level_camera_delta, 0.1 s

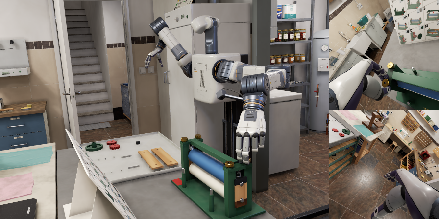R -82 121 2204, 0 100 0, -93 0 -36, 96, tips 15 -12 123, 21 106 124, 4 106 125, -13 107 122, -28 104 102. L 213 320 798, -1 100 0, 40 0 92, 20, tips 16 -28 124, 23 -60 125, 6 -64 126, -10 -43 56, -22 -42 51. Base. Camera 501, -1 20 98, 100 6 0

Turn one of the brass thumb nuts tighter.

R500500500 L501500500500500500519t499509499i500486500m500490499r500502504l500501502 B500500500
